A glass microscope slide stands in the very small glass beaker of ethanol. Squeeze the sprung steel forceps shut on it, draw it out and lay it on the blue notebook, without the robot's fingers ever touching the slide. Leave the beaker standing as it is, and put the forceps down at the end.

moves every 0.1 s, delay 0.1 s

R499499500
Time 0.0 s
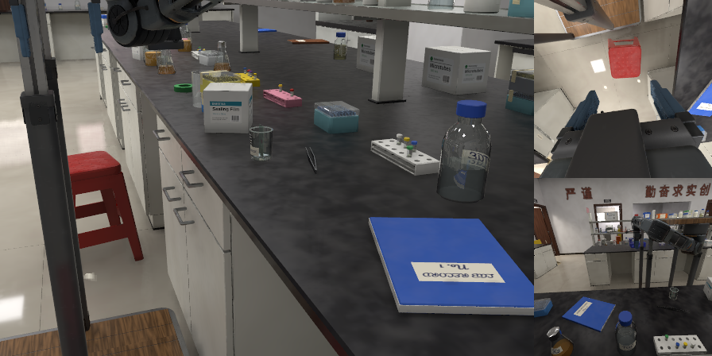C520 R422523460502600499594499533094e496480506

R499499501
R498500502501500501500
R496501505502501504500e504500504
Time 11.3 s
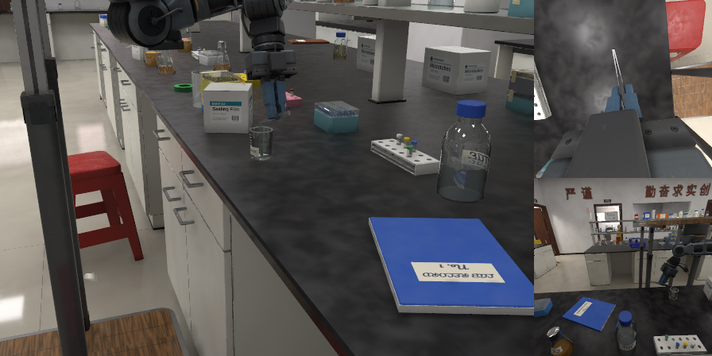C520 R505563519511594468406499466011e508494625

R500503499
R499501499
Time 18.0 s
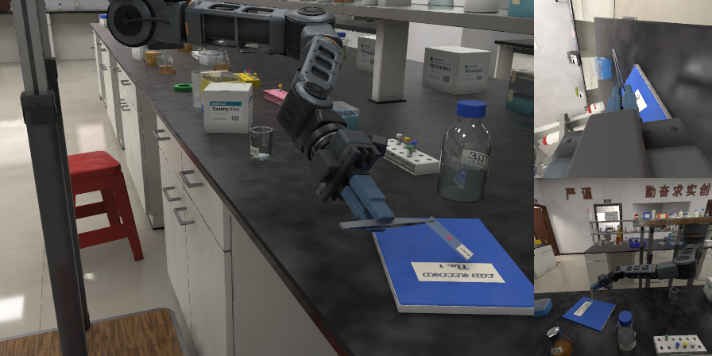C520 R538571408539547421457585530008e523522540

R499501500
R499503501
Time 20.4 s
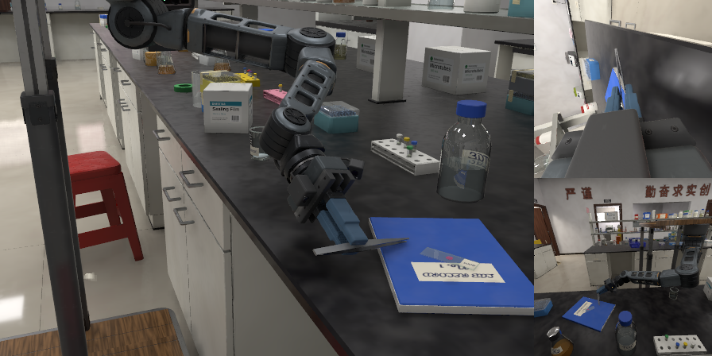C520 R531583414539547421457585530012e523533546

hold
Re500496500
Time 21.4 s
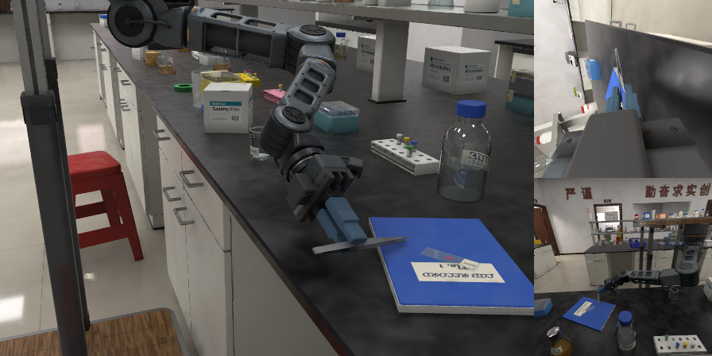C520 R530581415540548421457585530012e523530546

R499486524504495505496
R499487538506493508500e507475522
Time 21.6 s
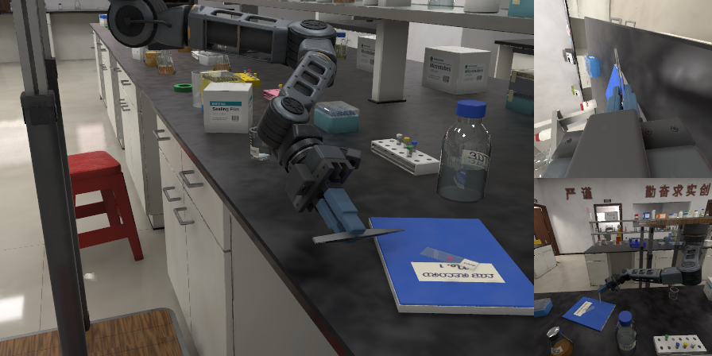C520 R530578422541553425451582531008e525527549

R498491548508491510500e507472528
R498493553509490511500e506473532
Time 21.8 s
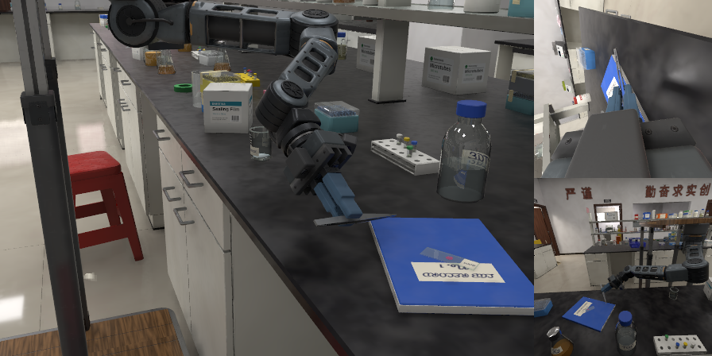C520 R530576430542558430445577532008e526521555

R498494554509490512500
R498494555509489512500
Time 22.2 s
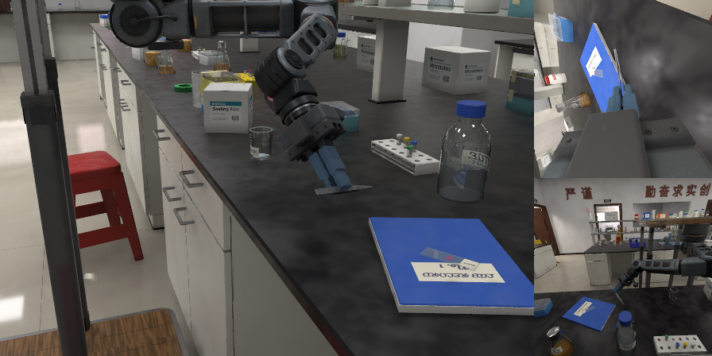C520 R530574454540574445428562531008e527510570

R497494556510490512500e497476535
R497498555510489512500e496480535
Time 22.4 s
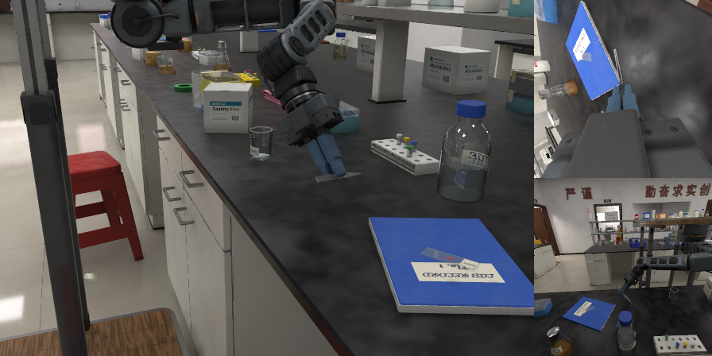C520 R529573469536582456419551528008e527505578

R497502555510489512500e494484532
R496506555509489512500e493488534
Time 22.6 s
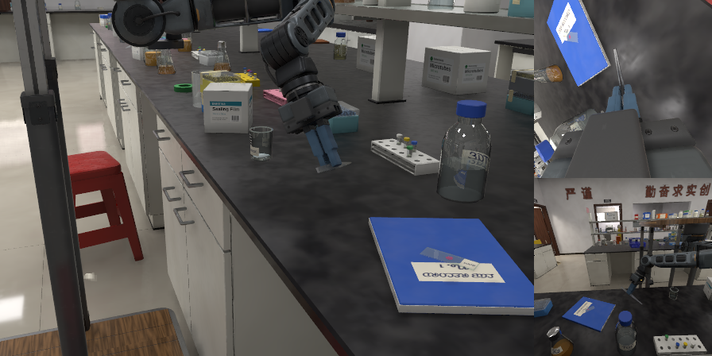C520 R528574478533587462414544526008e525502585

R496509555509489512500e492491533
R496511555510490512500e492495533
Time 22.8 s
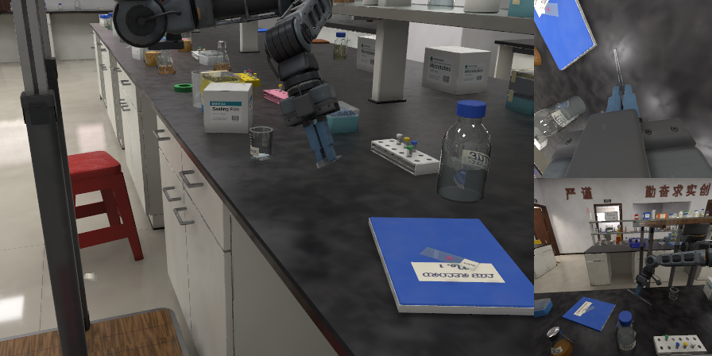C520 R528576490528591470409535521008e524500592

R497511555510490512500e491497533
R496511555509489512500e489496533
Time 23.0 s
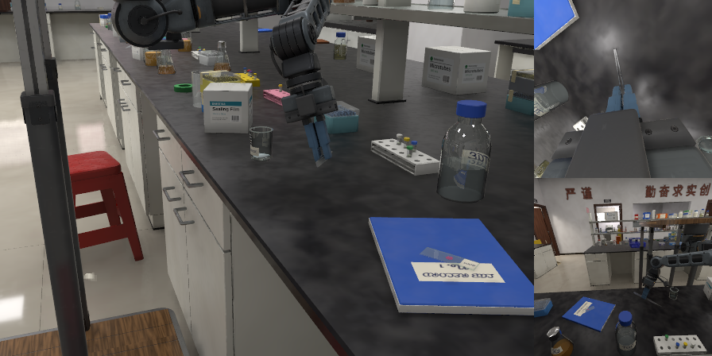C520 R527578501522595479405525516008e522499600

R496511555509489512500e488497531
R496510554510490512500e488497529
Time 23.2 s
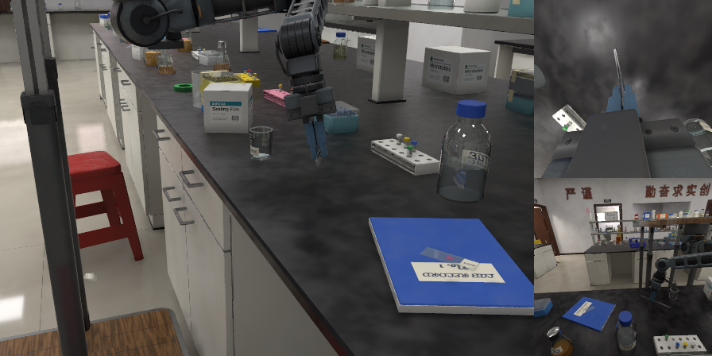C520 R526581513515598487402516510008e519498607

R496510552509490511500e487499528
R497512543507492509500e489502523
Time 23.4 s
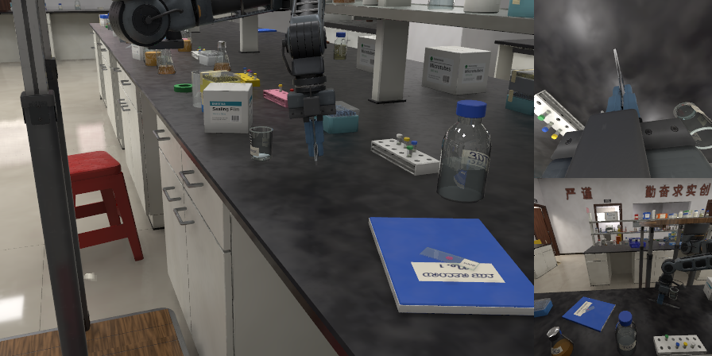C520 R525583525507600494400507503008e516498613

R498513532506494507500
R498513518504496504500
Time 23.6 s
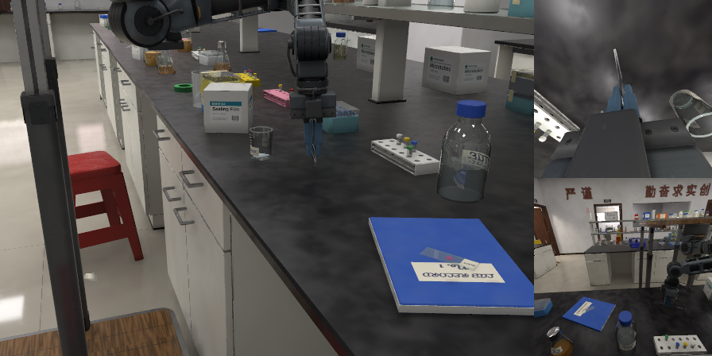C520 R525587533501600499400501498008e515499617

R499512507
R499509502
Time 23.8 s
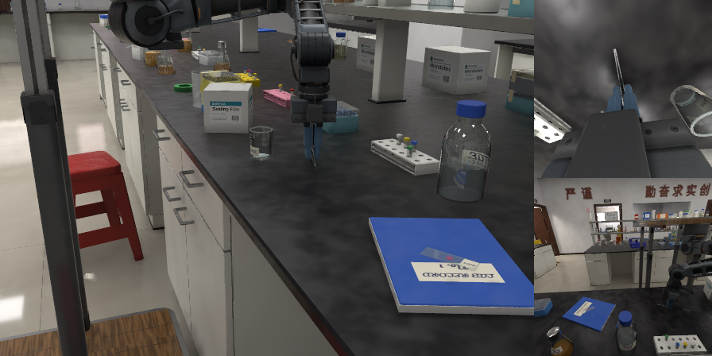C520 R525590534500600500400500497008e515501618

R499506500500500500526
hold
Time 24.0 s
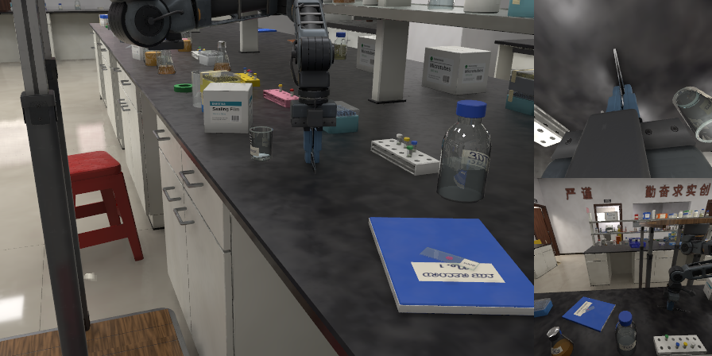C520 R525591534500600499400500497008e515502618

hold
hold
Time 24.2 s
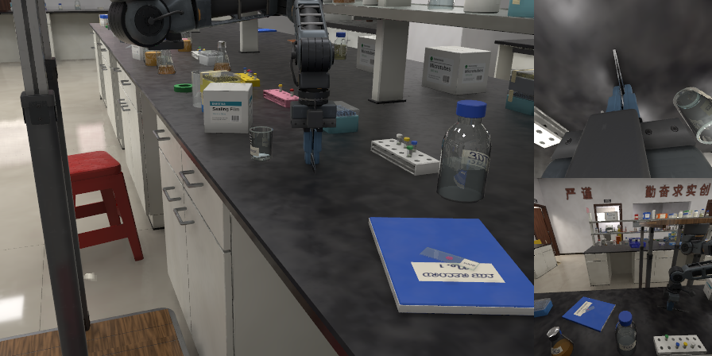C520 R525591534500600500400500497008e515502618

hold
hold
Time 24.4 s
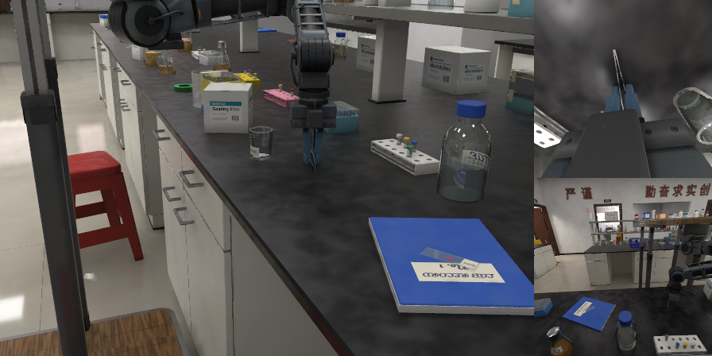C520 R525591534500600500400500497021e515502618

hold
hold
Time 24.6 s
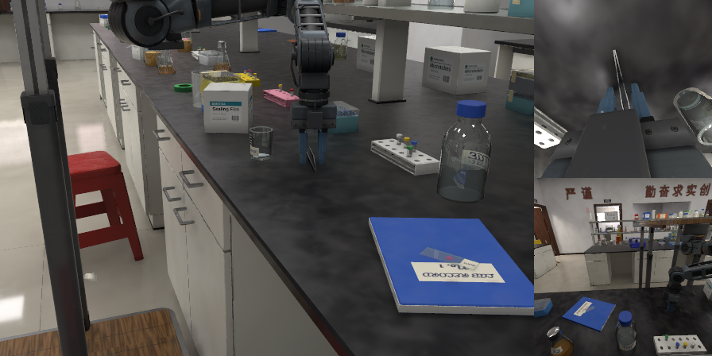C520 R525591534500600500400500497034e515502618

hold
hold
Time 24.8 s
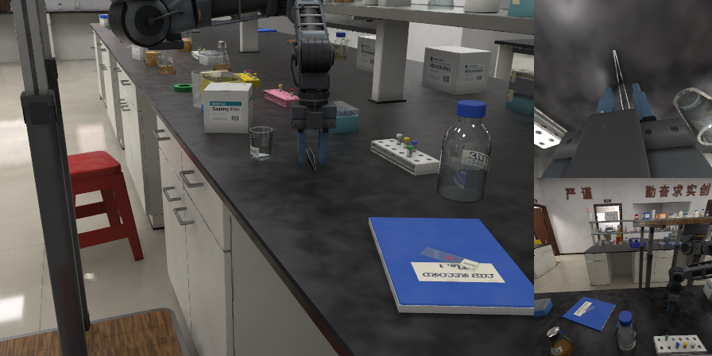C520 R525591534500600500400500497034e515502618

hold
R499493500
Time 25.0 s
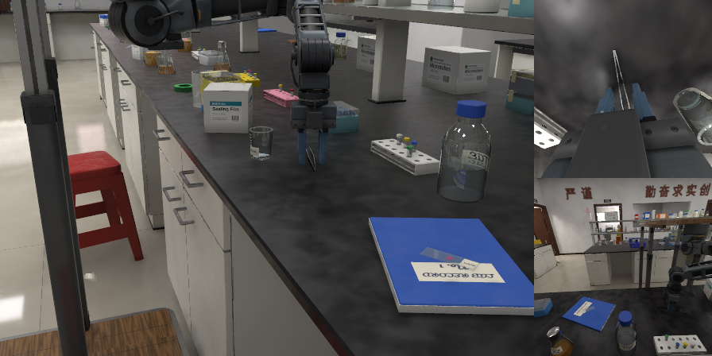C520 R525591534500600500400500497034e515502618

R499487500500500500540
R500477499500500500540e497484500
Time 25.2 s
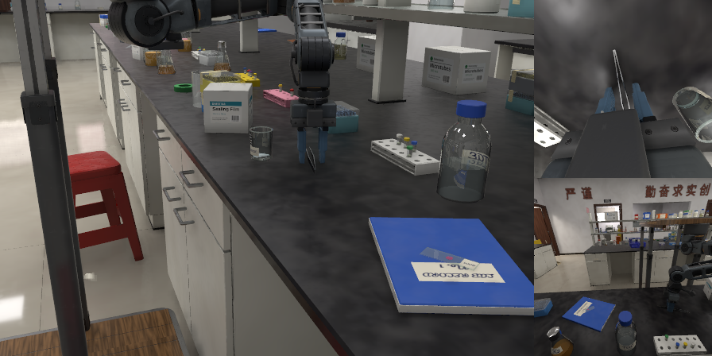C520 R525589534500600499400500497034e514501618

R500468499500500500540
R499461500501500500540
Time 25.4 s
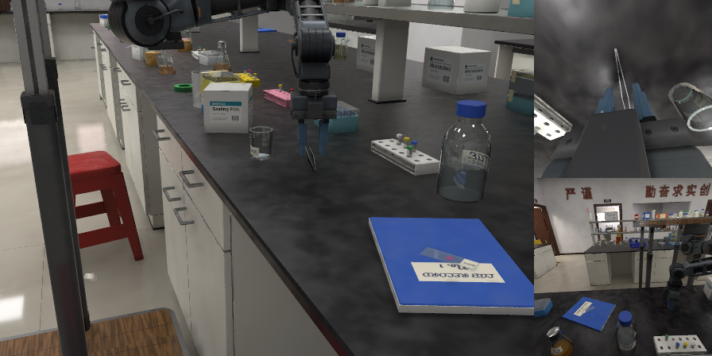C520 R525582534500600499400500497039e513496618

R499457500501500500540e492475502
R499456499500500500540e491474502
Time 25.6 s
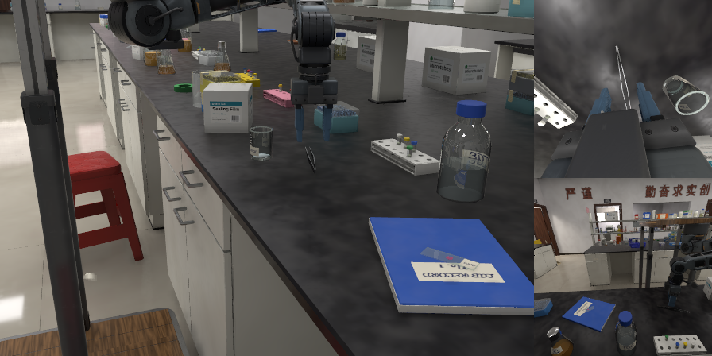C520 R525573534500600500400500497057e512491619

R499458499500500500537e493486505
R499467499e497501506
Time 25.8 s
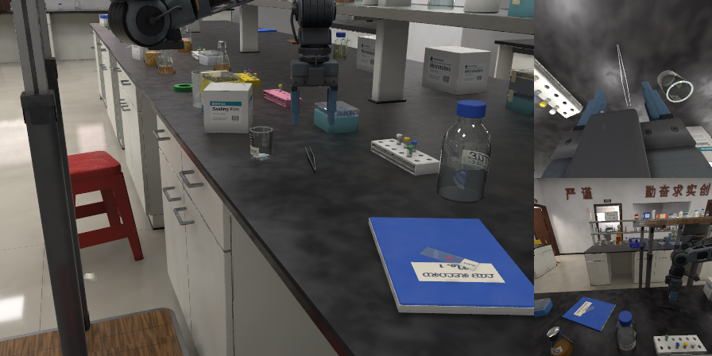C520 R525562534501600500400501497080e510487620

R499479500e499504504
R499489500
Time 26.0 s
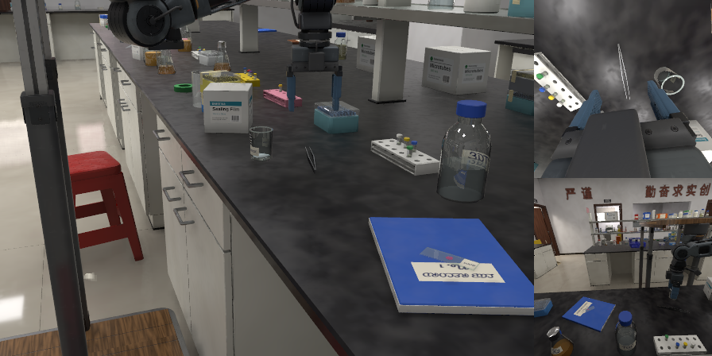C520 R525560534500600500400500497093e510488621

hold
hold
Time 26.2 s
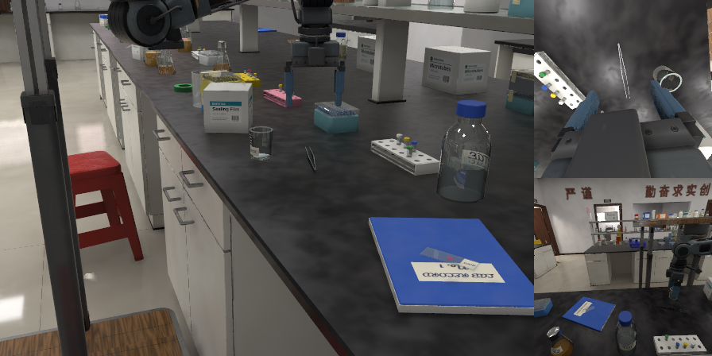C520 R525559534500600500400500497094e510487621

hold
hold
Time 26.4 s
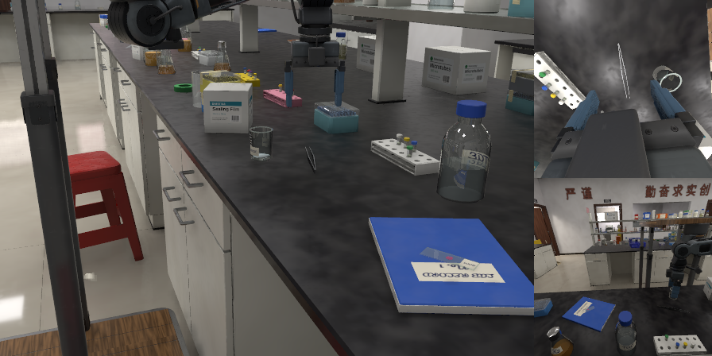C520 R525559534500600500400500497094e510487621

hold
R499500499
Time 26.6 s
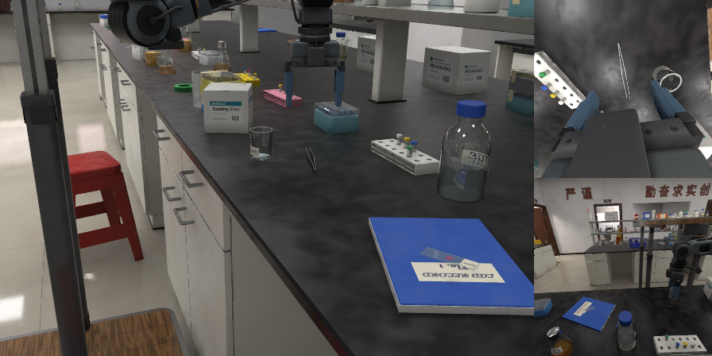C520 R525559534500600500400500497094e510487621

hold
hold
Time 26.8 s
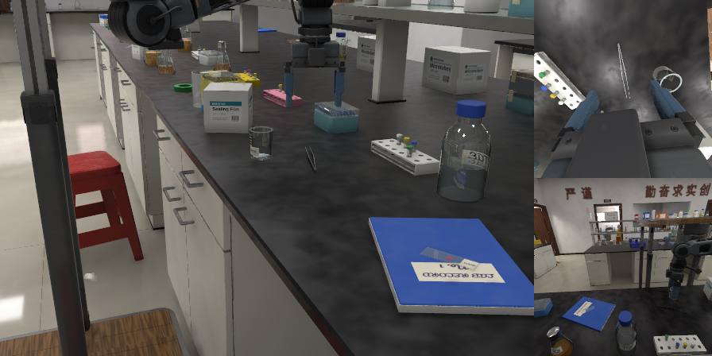C520 R525559534500600500400500497094e510488620

R500498500
hold
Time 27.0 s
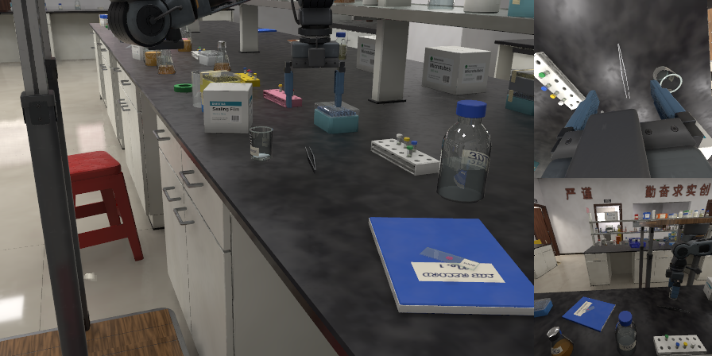C520 R525559534500600500400500497094e510488620

hold
hold
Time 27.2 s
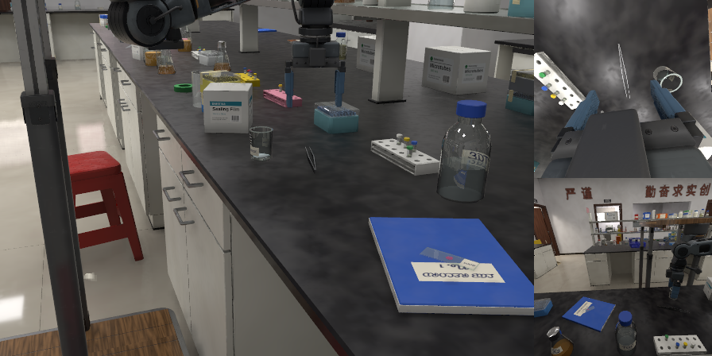C520 R525559534500600500400500497094e510488620

hold
hold
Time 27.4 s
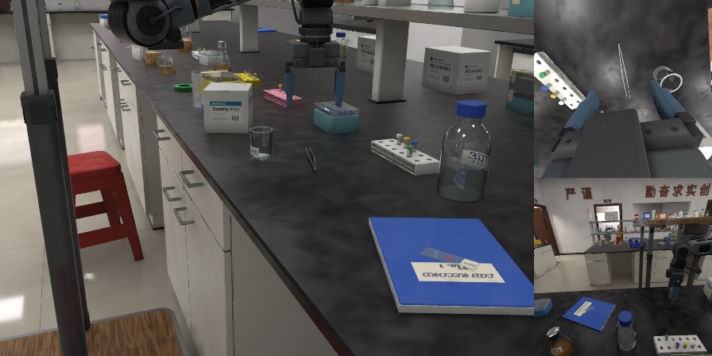C520 R525559534500600500400500497094e510488620

hold
hold
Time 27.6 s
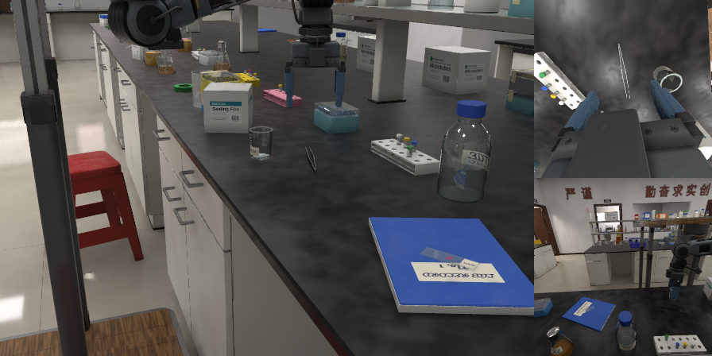C520 R525559534500600500400500497094e510488620

hold
hold
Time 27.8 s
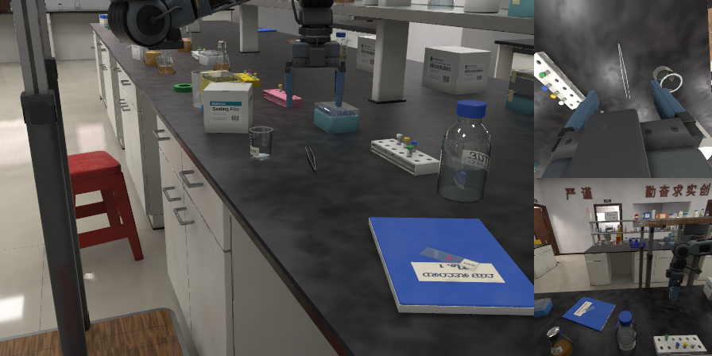C520 R525559534500600500400500497094e510488620

hold
hold
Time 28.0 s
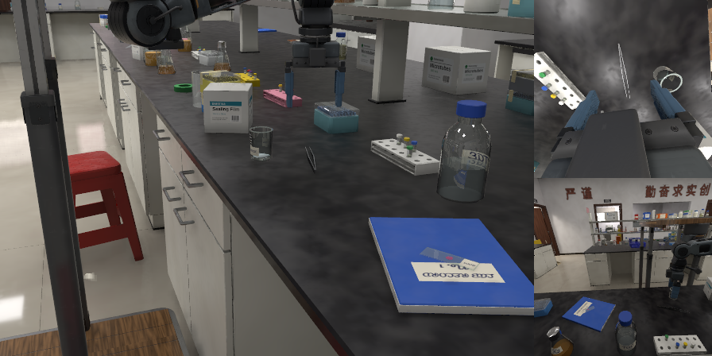C520 R525559534500600500400500497094e510488620

hold
hold
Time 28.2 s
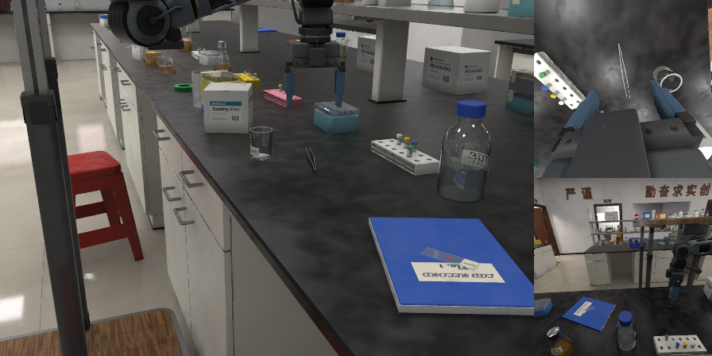C520 R525559534500600500400500497094e510488620

done
